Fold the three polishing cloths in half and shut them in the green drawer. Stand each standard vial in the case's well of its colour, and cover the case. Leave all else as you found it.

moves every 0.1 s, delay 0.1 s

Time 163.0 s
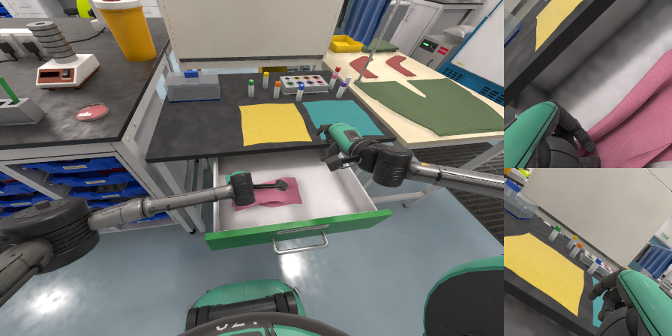C552 R555594346488587548488451586047t515504624i515589626m506543574r490540566l478539560e625537249 L493636324495600497513498401000t515463625i516443626m506456574r490460566l478461559e418578271 E492542

L499500506501500500500
L499500506
L500500505501500500500
L499500505502500500500
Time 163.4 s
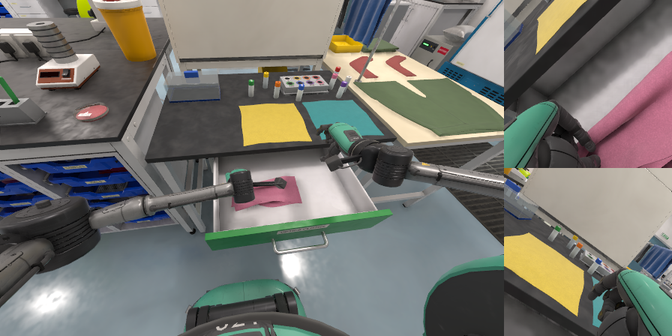C552 R555594346488587548488451586047t515504624i515589626m506543574r490540566l478539560e625537249 L493637326495600498513499401000t515463625i516443626m506456574r490460566l478461559e419578271 E492542

L499500505
L499500506501500501500
L500500506502500501500
L500500506
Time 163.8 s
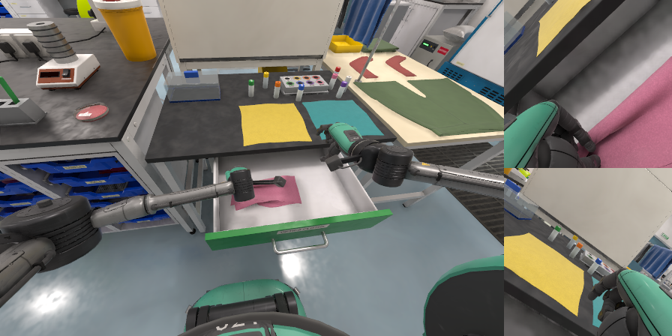C552 R555594346488587548488451586047t515504624i515589626m506543574r490540566l478539560e625537249 L492637329494600501513502401000t515463625i516443626m506456574r490460566l478461559e419577271 E492542

L499500505502500500500
L498500505502500500500
L498500505502500500500
L499500505502500500500
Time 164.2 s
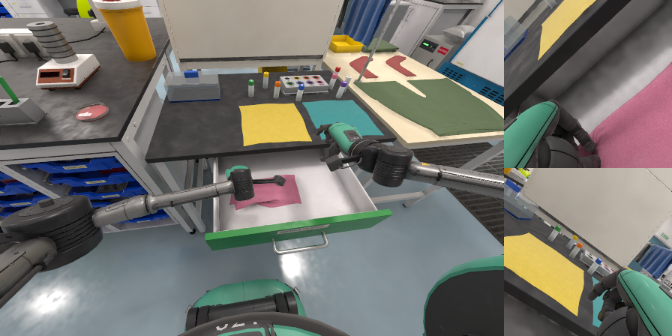C552 R555594346488587548488451586047t515504624i515589626m506543574r490540566l478539560e625537249 L492637331494600503513504401000t515463625i516443626m506456574r490460566l478461559e419577271 E492542

L500500506502500500500
L500500505502500500500
L499500505502500500500
L499500505502500501500
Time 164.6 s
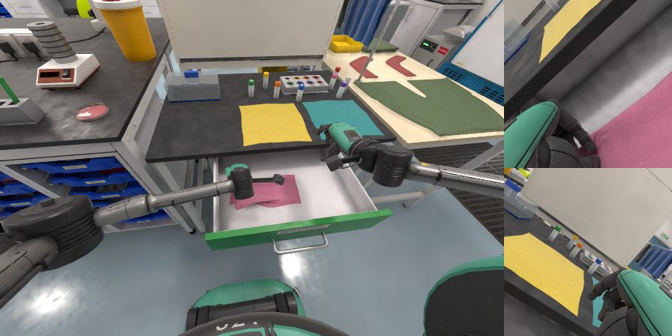C552 R555594346488587548488451586047t515504624i515589626m506543574r490540566l478539560e625537249 L492637333494600506513507401000t515463625i516443626m506456574r490460566l478461559e420577271 E492542

L499500506502500501500
L499500506502500500500
L499500505502500500500
L499500505502500500500e501497503
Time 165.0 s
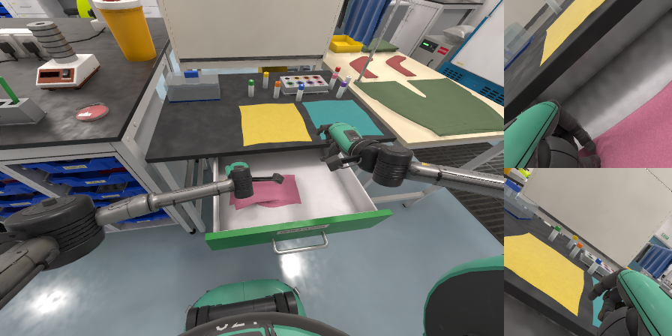C552 R555594346488587548488451586047t515504624i515589626m506543574r490540566l478539560e625537249 L491637336494599508513509401000t515463625i516443626m506456574r490460566l478461559e420577272 E492542

L500500505502500500500
L499500506502500500500
L499500505502500500500
L500500505502500500500
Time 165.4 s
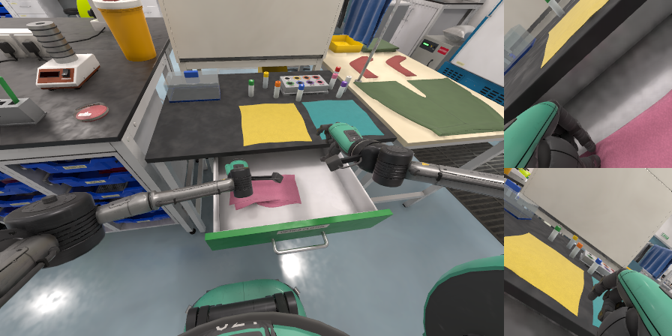C552 R555594346488587548488451586047t515504624i515589626m506543574r490540566l478539560e625537249 L491637338493599511513512402000t515463625i516443626m506456574r490460566l478461559e420577272 E492542

L500500505502500500500
L500500504
hold
hold
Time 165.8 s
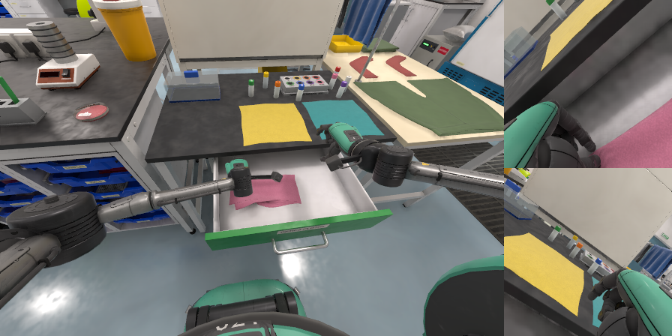C552 R555594346488587548488451586047t515504624i515589626m506543574r490540566l478539560e625537249 L491637340493599513513514402000t515463625i516443626m506456574r490460566l478461559e421577273 E492542

hold
L500491499
L500481499t500502500i500498500
L500470499t500507500i499493500
L499464497501500500500t500513500i499488500e493487506
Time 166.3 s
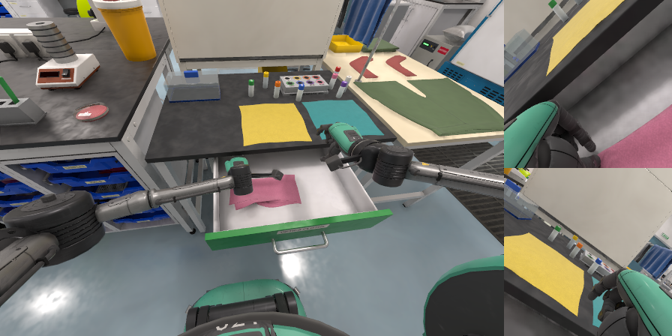C552 R555594346488587548488451586047t515504624i515589626m506543574r490540566l478539560e625537249 L491631339493599513513514402001t515465625i516441626m506456574r490460566l478461559e420575273 E492542

L496459495503500500500t500516500i499484500e487485504
L491458492505500499500t501518500i500482500e482487500
L485459490507500498500t500518500i500481500e477488495
L481462490507501498500t500516499i500484499
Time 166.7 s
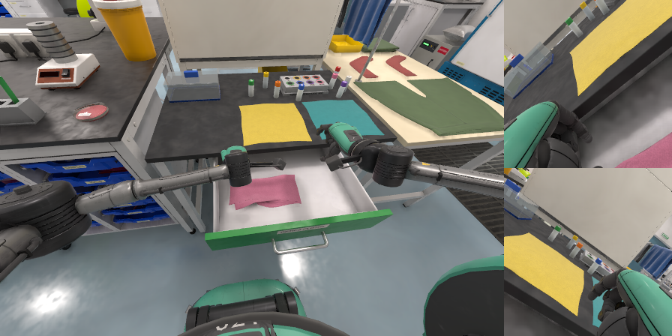C552 R555594346488587548488451586047t515504624i515589626m506543574r490540566l478539560e625536249 L489615337495598518513519403027t515482625i515424626m506456574r490460566l478461559e412569273 E492542

L478468491507501499500
L476476491507501499500
L473480492507500499500t500502500i500499500
L470483493507500500500e471489481
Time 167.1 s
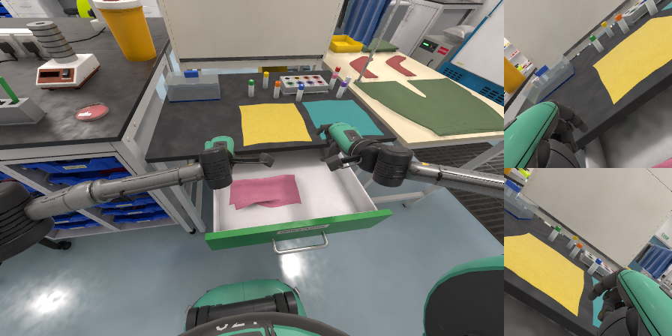C552 R555594346488587548488451586047t515504624i515589626m506543574r490540566l478539560e625537249 L478602333497595530513530406047t515495624i515411625m506456574r490460566l478461559e401565267 E492542

L467484494507500500500e469487477
L463485495508501500500e467486472
L459487495507501500500e466486466
L456490495507501500500e467484461
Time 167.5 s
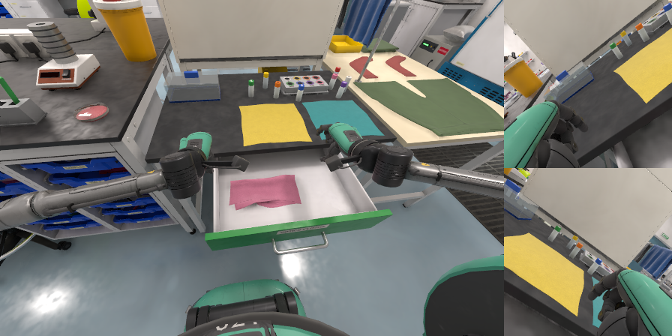C552 R555594346488587548488451586047t515504624i515589626m506543574r490540566l478539560e625537249 L465596332497592539512539409047t515496624i515411625m506456574r490460566l478461559e387560256 E492542

L454492496507500500500e470483458
L454495496507500500500e473482456
L461497497505500500500
L470498498504501500500
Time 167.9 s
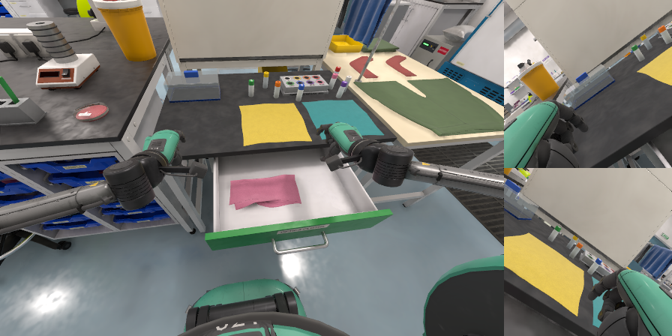C552 R555594346488587548488451586047t515504624i515589626m506543574r490540566l478539560e625536249 L446593330498588548512548413047t515496624i515411625m506456574r490460566l478461559e377553239 E492542

L484499499
L494500500
hold
hold
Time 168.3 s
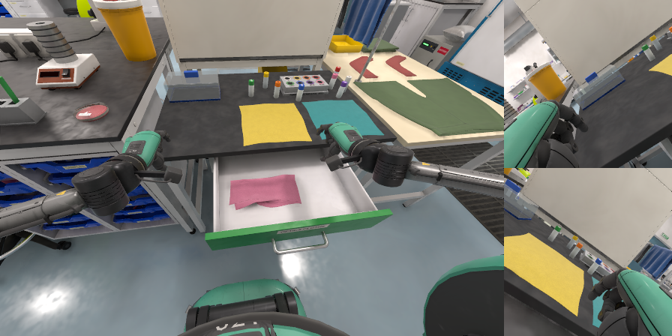C552 R555594346488587548488451586047t515504624i515589626m506543574r490540566l478539560e625536249 L440593330498586550511550414047t515496624i515411625m506456574r490460566l478461559e375551234 E492542

hold
B500496500
B500488500
B499478500
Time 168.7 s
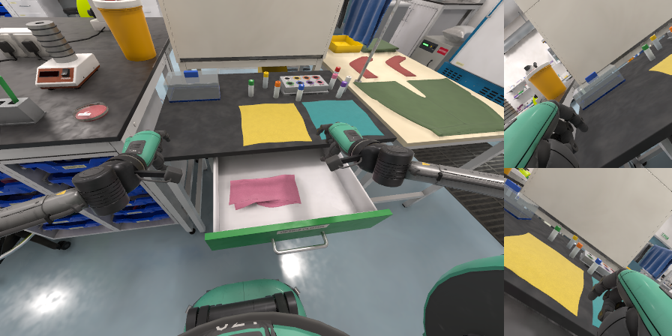C552 R555594346489587548488451586047t515504624i515589626m506543574r490540566l478539560e627537250 L441593330499586550511550414047t515496624i515411625m506456574r490460566l478461559e376551234 E492542

B499470500
B499462499
B499455499
B499450500
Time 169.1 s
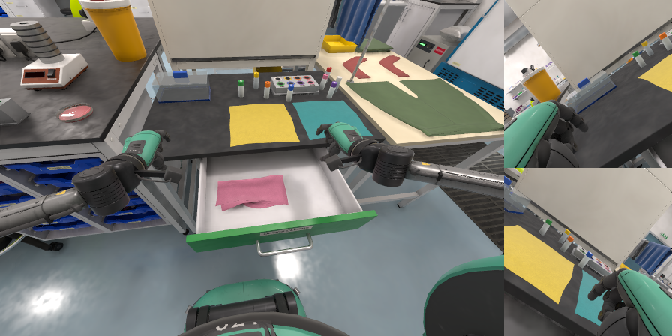C552 R555594346489587548488451586047t515504624i515589626m506543574r490540566l478539560e623537249 L440593330498586550511550414047t515496624i515411625m506456574r490460566l478461559e373551234 E492542

B499446500
B499442500
B498439499
B498438499
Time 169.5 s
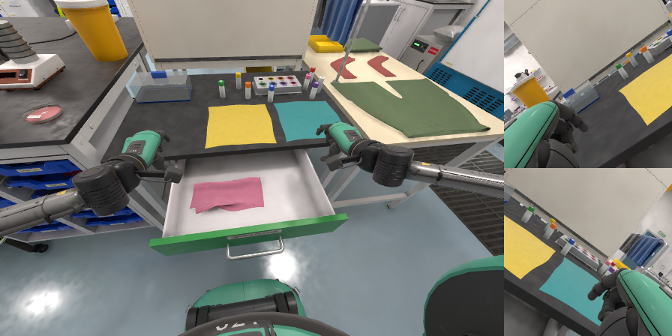C552 R555594346489587548488451586047t515504624i515589626m506543574r490540566l478539560e622536249 L440593330498586550511550414047t515496624i515411625m506456574r490460566l478461559e372551234 E492542

B498439499
B499441500
B499444500
B499449500
